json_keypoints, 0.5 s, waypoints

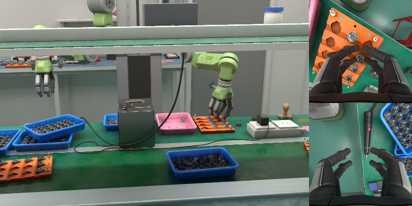R 433 -443 157, 0 1 -100, 100 -7 0, 47, tips 18 -31 146, 18 31 146, -18 31 146, -18 -31 146. L 511 343 36, -14 -9 -99, -46 89 -2, 7, tips 18 13 144, 18 -10 144, -18 -18 147, -18 18 146. Base. Camera 1971 -67 525, -96 7 -27, 8 100 -1
{"right": {"points": [433.8, -445.0, 276.9, 400.3, -440.9, 157.1, 466.6, -445.7, 156.8], "thumb": [18.3, -31.1, 146.4], "index": [18.4, 31.4, 146.3], "middle": [-18.4, 31.0, 146.2], "ring": [-18.4, -30.8, 146.3]}, "left": {"points": [527.9, 353.7, 154.1, 504.8, 354.6, 35.7, 517.0, 331.0, 36.1], "thumb": [18.4, 12.5, 144.3], "index": [18.4, -10.1, 143.8], "middle": [-18.4, -17.8, 146.6], "ring": [-18.4, 18.2, 146.4]}, "base": [0.0, 0.0, 0.000]}

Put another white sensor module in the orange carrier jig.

{"right": {"points": [433.9, -445.9, 276.5, 400.1, -441.9, 156.7, 466.8, -446.6, 156.4], "thumb": [18.3, -31.7, 146.5], "index": [18.4, 31.9, 146.2], "middle": [-18.4, 31.2, 146.1], "ring": [-18.4, -31.5, 146.5]}, "left": {"points": [527.6, 353.2, 152.2, 502.9, 356.0, 33.9, 516.2, 329.9, 34.2], "thumb": [18.4, 14.5, 145.3], "index": [18.4, -13.1, 144.9], "middle": [-18.4, -11.8, 144.6], "ring": [-18.4, 12.2, 144.4]}, "base": [0.0, -0.3, 0.000]}
